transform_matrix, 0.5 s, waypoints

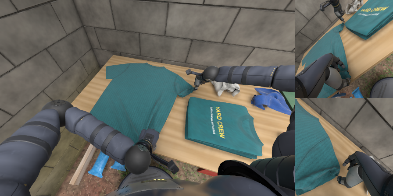R 589 -422 838, 0 0 -100, 90 -44 0, 22, tips 15 21 124, 15 72 125, 6 43 74, -10 40 66, -21 39 60. L 270 -63 841, 0 0 -100, -86 50 0, 21, tips 15 -21 124, 15 -72 126, 6 -44 74, -10 -40 66, -21 -39 60. Base. Head -10 52. Camera 124 -13 1388, 61 -11 -79, -17 -99 0
right matrix: 0.440 0.898 -0.005 0.589 0.898 -0.440 -0.001 -0.422 -0.003 -0.004 -1.000 0.838; gripper: 0.022; thumb: 0.015 0.021 0.124; index: 0.015 0.072 0.125; middle: 0.006 0.043 0.074; ring: -0.010 0.040 0.066; little: -0.021 0.039 0.060
left matrix: -0.503 -0.865 -0.002 0.270 -0.865 0.503 0.002 -0.063 0.000 0.002 -1.000 0.841; gripper: 0.021; thumb: 0.015 -0.021 0.124; index: 0.015 -0.072 0.126; middle: 0.006 -0.044 0.074; ring: -0.010 -0.040 0.066; little: -0.021 -0.039 0.060
base: 0.000 0.000 0.000
head: -0.173 0.908

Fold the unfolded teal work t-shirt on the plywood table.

right matrix: 0.442 0.897 -0.004 0.589 0.897 -0.442 -0.001 -0.422 -0.002 -0.003 -1.000 0.815; thumb: 0.014 0.021 0.125; index: 0.015 0.073 0.126; little: -0.021 0.039 0.059
left matrix: -0.487 -0.874 -0.003 0.269 -0.874 0.487 0.001 -0.063 0.000 0.003 -1.000 0.818; gripper: 0.022; thumb: 0.015 -0.021 0.125; ring: -0.010 -0.040 0.067
